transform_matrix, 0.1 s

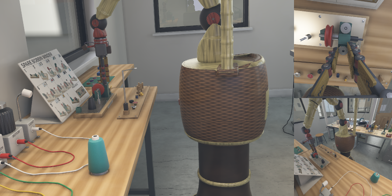R 578 -3 112, 0 -1 -100, 30 -95 1, 22. Base. Camera -76 1525 471, 27 -92 -28, -96 -26 -7
matrix: 0.955 0.297 0.003 0.578 0.297 -0.955 -0.007 -0.003 0.001 0.008 -1.000 0.112; gripper: 0.022
base: 0.000 0.000 0.000

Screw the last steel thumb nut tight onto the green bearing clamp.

matrix: 0.971 0.239 -0.006 0.578 0.239 -0.971 -0.013 -0.003 -0.009 0.011 -1.000 0.112; gripper: 0.037
